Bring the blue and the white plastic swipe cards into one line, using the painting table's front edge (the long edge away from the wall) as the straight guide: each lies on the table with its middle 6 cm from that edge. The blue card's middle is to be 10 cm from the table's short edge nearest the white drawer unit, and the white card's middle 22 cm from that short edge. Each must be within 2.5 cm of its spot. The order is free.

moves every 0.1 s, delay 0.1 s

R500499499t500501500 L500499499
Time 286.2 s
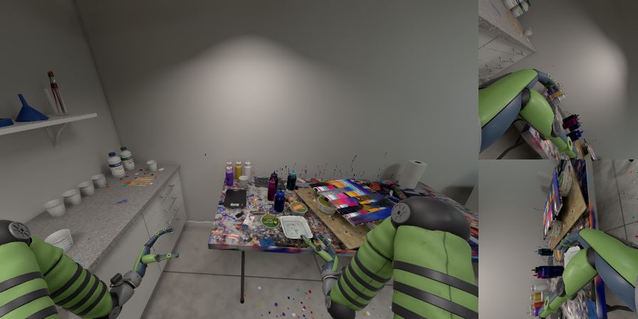C524 R583652378466484593583542537118t515472641i523610644m506610644e597562311 L429648368585489551552505415118t515527641i523390644m506390644e379569302

R498500501499499498500t500506502i500494500m500494500
R494502504498498496500t500511502i500488500m500488500
R488504509495496492500t500511504i500488500m500488500
R483507513493494488500t500512501i500488500m500488500
R479508516491492484500t500509500i500488500m500488500
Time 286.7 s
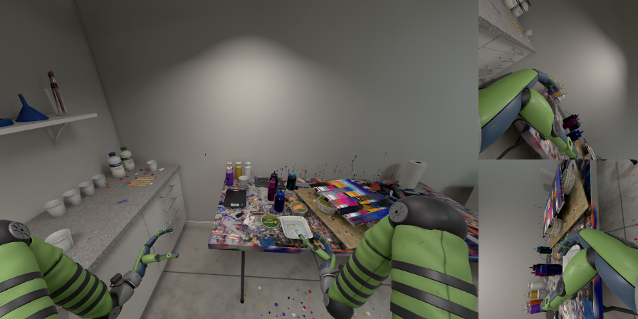C524 R579654380461492592584537539096t515485645i523596644m506597644e594561311 L429648368585489551552505415118t515527641i523390644m506390644e379569302

R476510518490491483500t500505498i500488500m500488500
R474511520490491482500t500504499i500488500m500488500
R473512520490491482500t500506501i500488500m500488500
R473513520490491482500t500508499i500488500m500488500
R474513519489491482500t500508499i500488500m500488500
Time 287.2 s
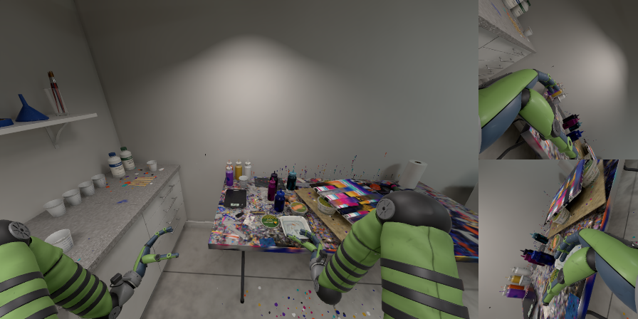C524 R567661389450517585586520546066t515495645i523576644m506577644e586558313 L429648368585489551552505415118t515527641i523390644m506390644e379569302

R474514519489491481500t500506500i500488500m500488500
R474514519489491481500t500510501i500488500m500488500e472496504
R473515519490491482500t500512502i500488500m500488500e470498506
R474516520490491482500t500512501i500494500m500495500
R475518519490491482500t500512501i500495500m500495500
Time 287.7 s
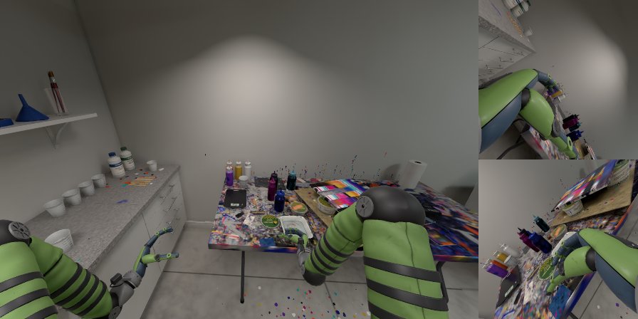C524 R554672397447544573582505557034t515510646i523558644m506559644e574559315 L428651368585489552553505415118t515527641i523390644m506390644e378571301

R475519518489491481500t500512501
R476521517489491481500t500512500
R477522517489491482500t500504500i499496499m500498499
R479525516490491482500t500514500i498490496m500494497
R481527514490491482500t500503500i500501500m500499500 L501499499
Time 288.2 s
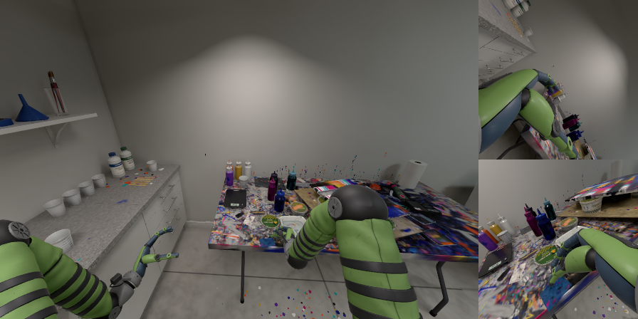C524 R544683405454568557573493568013t515525647i522552643m506554643e560562319 L428650368585489552553505415118t515527641i523390644m506390644e378571301

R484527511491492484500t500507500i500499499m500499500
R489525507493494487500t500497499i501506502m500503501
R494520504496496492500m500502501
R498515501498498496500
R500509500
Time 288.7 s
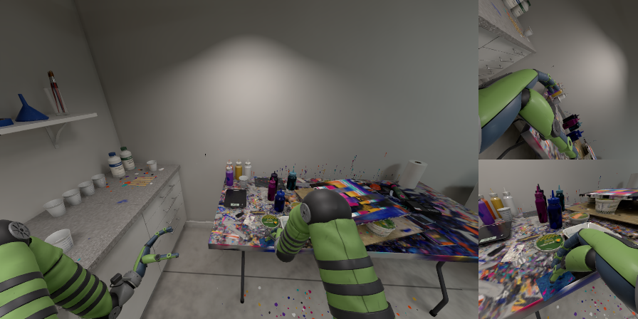C524 R539694407462581546565488575013t515528646i523555644m506556644e549568323 L428651368585489552553505415118t515527641i523390644m506390644e378571301

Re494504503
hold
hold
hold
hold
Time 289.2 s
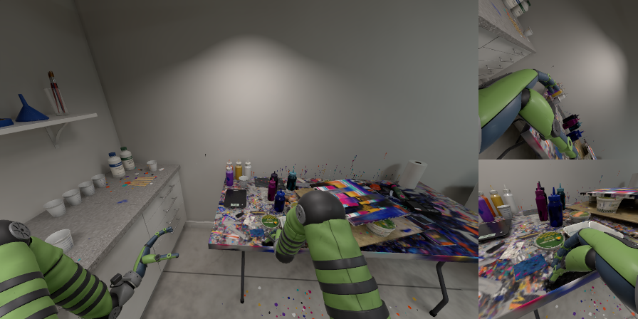C524 R539695407463581545565488575013t515528646i523556644m506556644e548569324 L428651368585489552553505415118t515527641i523390644m506390644e378571301

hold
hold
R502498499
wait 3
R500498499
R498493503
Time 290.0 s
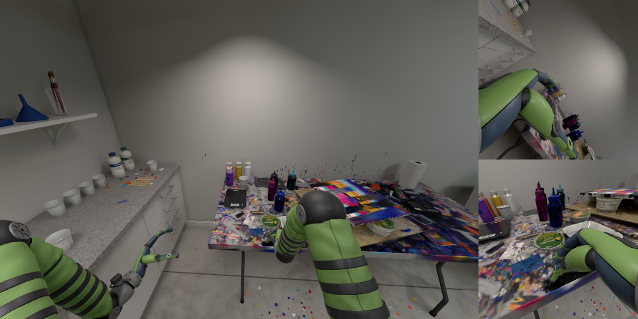C524 R540695407463581545565488575013t515528646i523556644m506556644e548569324 L428651368585489552553505415118t515527641i523390644m506390644e378571301

R494487509501499500500
R485485521501498501500
R477488532501497501500
R472495539501497501500
R473502539501497501500
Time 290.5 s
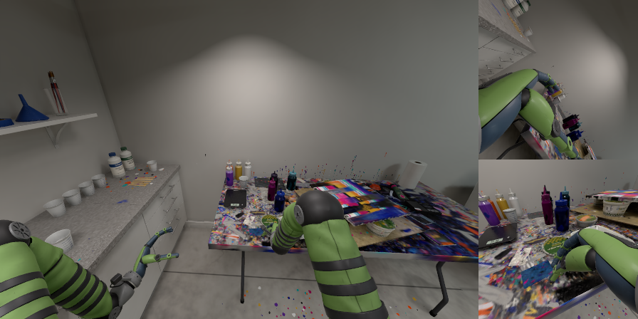C524 R534688417461580545563488576013t515528646i523556644m506556644e545567324 L429648368585489551552505415118t515527641i523390644m506390644e379569302

R480508529502498501500
R488510518
R495508508501499501500
hold
hold
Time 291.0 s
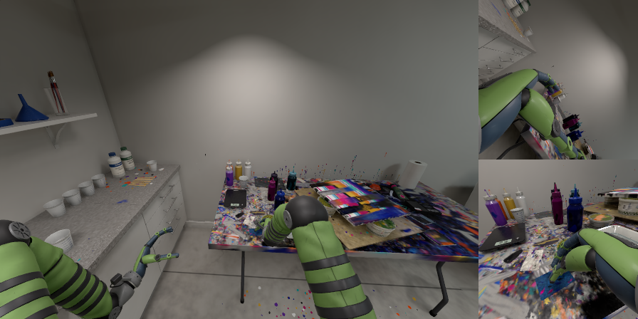C524 R527694426459579545561487578013t515528646i523556644m506556644e542576327 L428651368585489552553505415118t515527641i523390644m506390644e378571301

R500499499
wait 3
R501500499
R500502500
R500505500
R499506500
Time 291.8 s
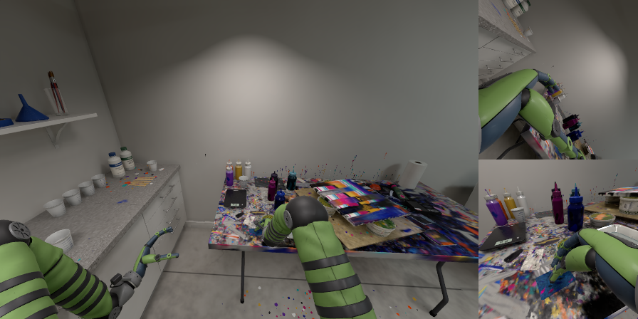C524 R526695426458579545561487578013t515528646i523556644m506556644e542577328 L428651368585489552553505415118t515527641i523390644m506390644e378571301

R500506499
R500506499
R501506499
R501507499
R501506499
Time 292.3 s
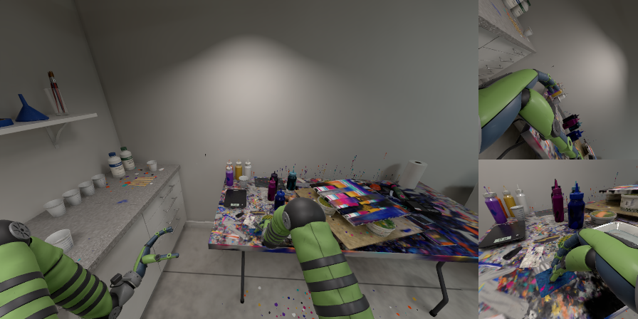C524 R526698426459579545561488578013t515528646i523556644m506556644e542579329 L428651368585489552553505415118t515527641i523390644m506390644e378571301

R501499499
hold
hold
Rm500501500
hold
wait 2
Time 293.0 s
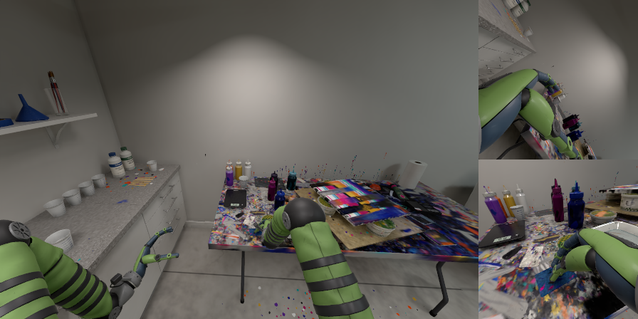C524 R526698426459579545561487578013t515528646i523556644m506556644e542579330 L428651368585489552553505415118t515527641i523390644m506390644e378571301

R500501499
R500503499
R497505498
R492506498500499500500m500500501
R482506496500497500500
R472505494500495500500t499498500
R462504493499494501500t499497500
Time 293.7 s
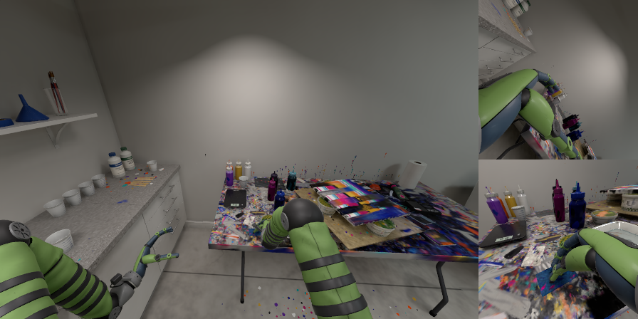C524 R524696426458579546560486579012t516528646i523556644m506556643e541578330 L429648368585489551552505415118t515527641i523390644m506390644e379569302

R455504492499493501500m499500502
R450504491499492501500t498496500
R449504490500492500500
R447504490500492501500m500501502
R448504491500492501500
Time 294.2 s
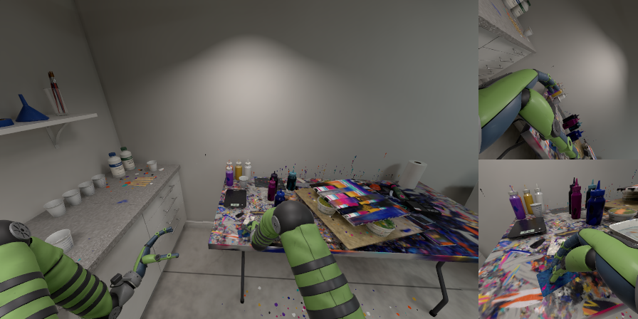C524 R507696424454578542553487584015t515526646i523556644m506555643e534578328 L429648368585489551552505415118t515527641i523390644m506390644e379569302

R451504491500492501500t499499500m500502502
R456504492500493500500
R465504493499494500500
R475504494499495500500m500501502
R484504496t499499500
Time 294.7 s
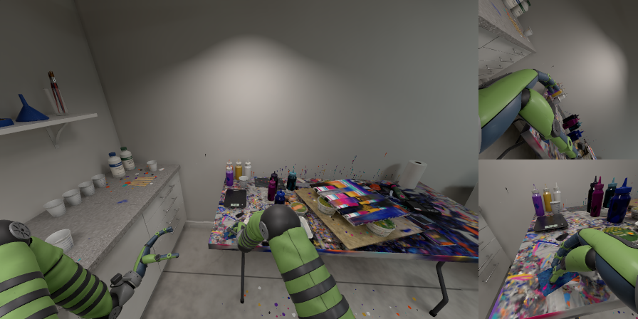C524 R486696421449578537543486589015t515526646i523556644m506556644e526580326 L429648368585489551552505415118t515527641i523390644m506390644e379569302

hold
hold
R498504497t499500500
hold
R501499499500500500500m500501501
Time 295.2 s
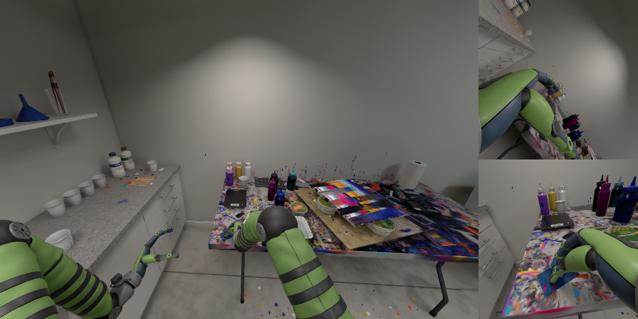C524 R483696420448578536542486590015t514525647i523556644m506556644e525581326 L429648368585489551552505415118t515527641i523390644m506390644e379569302

R502496500
R503492501500500501500t500501500
R509485506
R517478514t501501500m500500499
R527477524500500501500m500499499
R535480531
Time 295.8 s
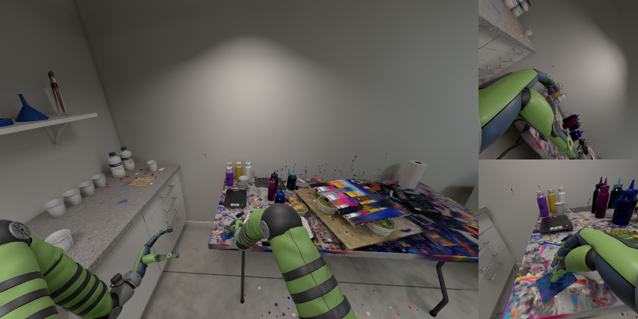C524 R485693423448577536541486590015t514526646i523556644m506557644e529580326 L428651368585489552553505415118t515527641i523390644m506390644e378571301

R540485536500500502500
R542491538
R543496539
R543501538501501501500
R541507535501501501500
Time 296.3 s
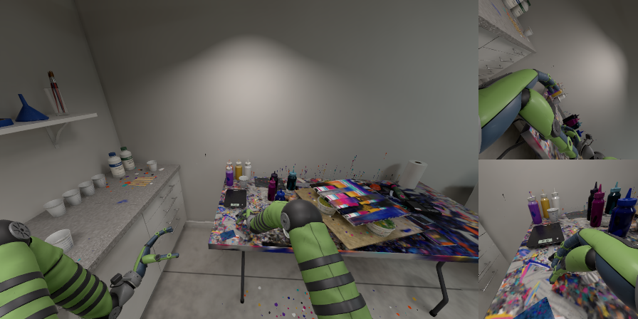C524 R502689439447577535542487590014t515526647i523556644m506556644e546584333 L428651368585489552553505415118t515527641i523390644m506390644e378571301

R536512531
R527515523501500501500
R517515514
R508511507501500501500
R504506502
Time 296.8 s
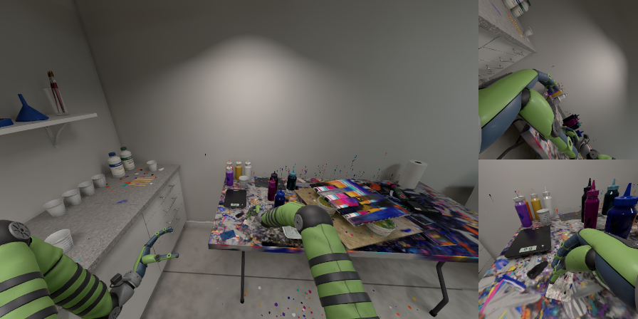C524 R514694450446576536542487590014t515526647i523556644m506556644e555594339 L428651368585489552553505415118t515527641i523390644m506390644e378571301

hold
hold
hold
R502502500
R503506501
R503508501
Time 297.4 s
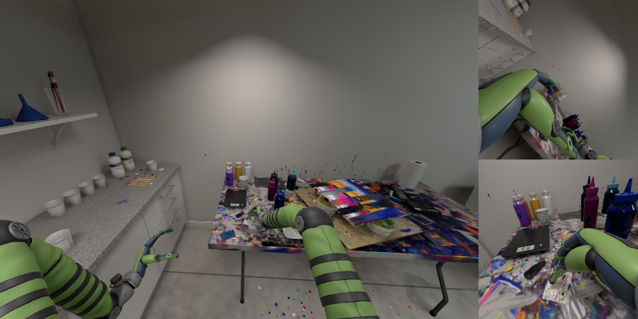C524 R514695451446576537542487590014t515526647i523556644m506556644e556595339 L428651368585489552553505415118t515527641i523390644m506390644e378571301

R502509500
hold
R501502499
hold
hold
R500502496m500501500
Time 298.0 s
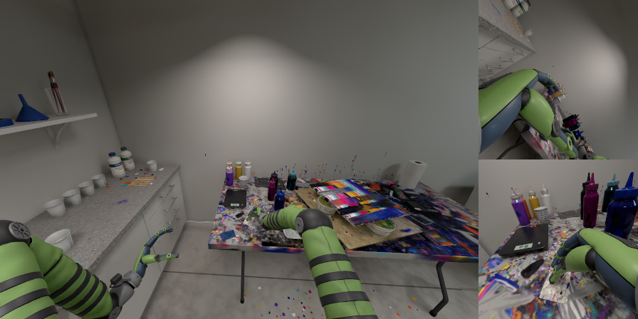C524 R515698452446575537542487590014t515526647i523556644m506555644e556598340 L428651368585489552553505415118t515527641i523390644m506390644e378571301

R500502491
R499502482
R498503473499500499500t500499500
R497503464498500498500
R496503456
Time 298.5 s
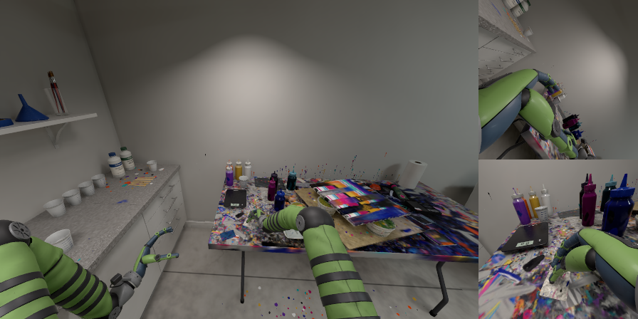C524 R514698446446575537542486589014t515527647i523556644m506557644e556594339 L428651368585489552553505415118t515527641i523390644m506390644e378571301

R495503451498500498500m499498500
R495503448498499498500
R495504450497499497500t499499500
R496504455
R497504464m500497501
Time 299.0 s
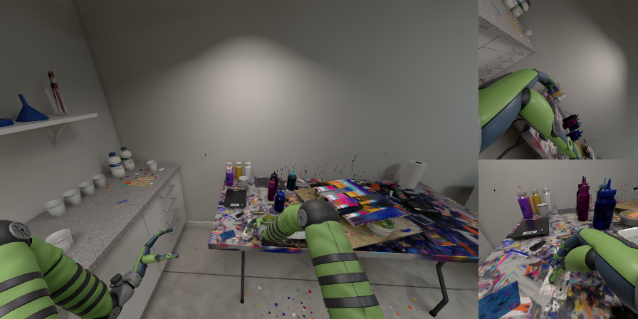C524 R513698426448578536542486590015t515526647i523556644m506557643e554583334 L428651368585489552553505415118t515527641i523390644m506390644e378571301

R498504473498500499500
R499504481
hold
hold
R501505496m499497499
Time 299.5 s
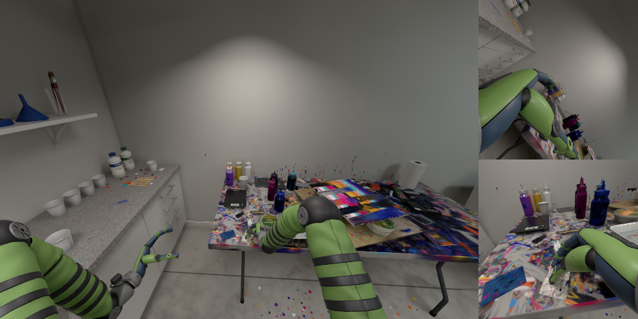C524 R513696418449579536542486590015t515526647i523556644m506556644e553576331 L429648368585489551552505415118t515527641i523390644m506390644e379569302

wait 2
R501492497t500496500i500504500m499502500
R503483495498500499500t500489500i500510500m499509500
R506468490t500483499i500514500m500517500
R511457483499500499500t500483499i500516500m501518500
R516455474t500483498i500517500m501518500
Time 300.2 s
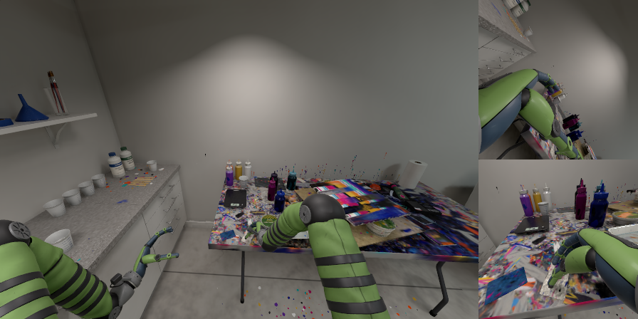C524 R512694416450580534542488590033t515516646i523565644m505564643e553574328 L428651368585489552553505415118t515527641i523390644m506390644e378571301

R521460466499500499500t500483497i500517500m501517500
R526469460t500483497i500517500m500517500
R528475456499500499500t500484500i500517500m500517500
R528483456499500499500t500484500i500517500m500517500
R526488459498500499500t501483497i500517500m500517500
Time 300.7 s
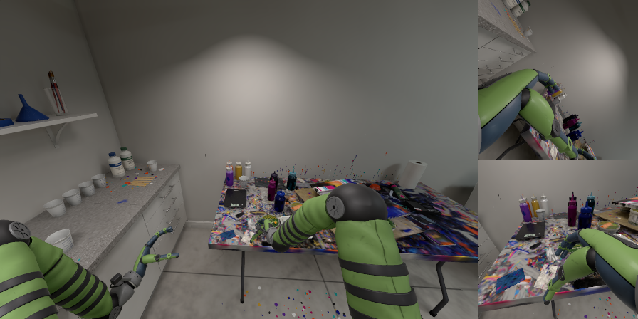C524 R522678402451580534542488590087t515490644i523593644m506593644e561557314 L428651368585489552553505415118t515527641i523390644m506390644e378571301

R521493467t500486496i500512500
R515496476
R509498486
hold
hold
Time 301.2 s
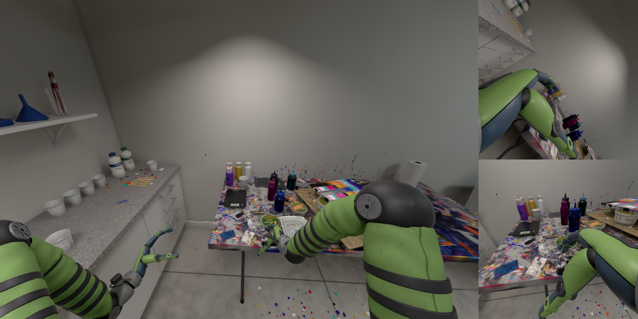C524 R531672389452581533542489590118t515473641i523610644m506610644e570549306 L429648368585489551552505415118t515527641i523390644m506390644e379569302

hold
hold
hold
hold
hold
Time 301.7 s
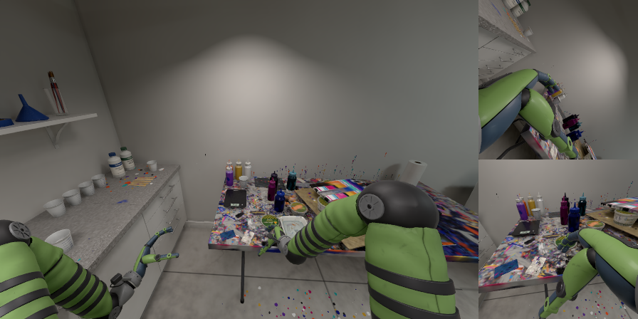C524 R530675389452582532542489590118t515472641i523610644m506610644e569551306 L428651368585489552553505415118t515527641i523390644m506390644e378571301

hold
hold
hold
hold
hold
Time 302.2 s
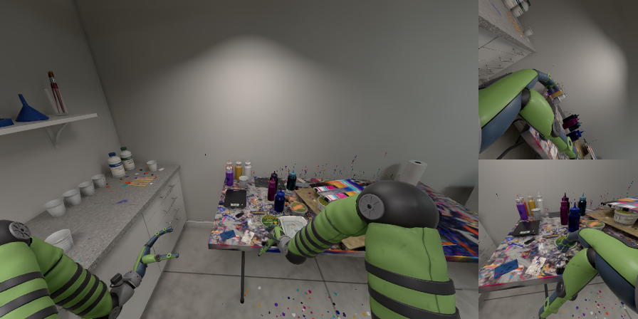C524 R530675389452582532542489590118t515472641i523610644m506610644e569551306 L428651368585489552553505415118t515527641i523390644m506390644e378571301

done
